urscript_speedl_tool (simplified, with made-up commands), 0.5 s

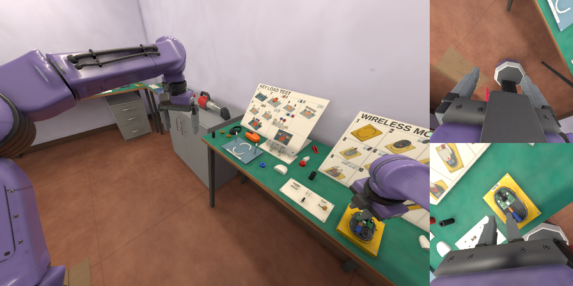R 452 434 232, 28 95 15, 14 11 -98, 23. L -116 253 430, 0 100 0, 97 0 -22, 94. Base. Camera 1335, 0 60 80, 100 0 0

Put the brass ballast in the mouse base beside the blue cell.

right: speedl(in_tool([-0.060, -0.053, -0.012, -0.38, -0.33, 1.41]), a=5)
right: rq_move(193)
left: speedl(in_tool([0.000, 0.000, 0.000, 0.00, 0.00, 0.00]), a=5)
left: rq_move(0)
set_base([0.000, 0.000, 0.000])
